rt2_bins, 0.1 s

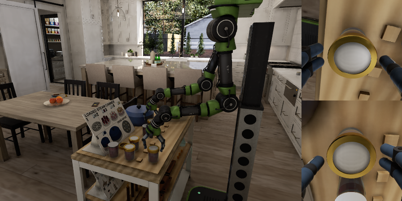R 565 -61 903, -2 0 -100, -99 -11 2, 84, tips 0 -52 146, 12 50 146, -12 49 146. L 394 331 903, -2 0 -100, 99 13 -2, 84, tips 0 51 146, 12 -50 146, -12 -50 146. Base. Camera 16 1293 1516, 36 -88 -29, -92 -38 0

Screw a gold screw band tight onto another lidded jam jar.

0 128 128 128 128 128 128 120 128 134 128 128 122 128 128 122 128 128 128 128 128 128 128 120 128 122 128 128 134 128 128 134 128 128 128 128
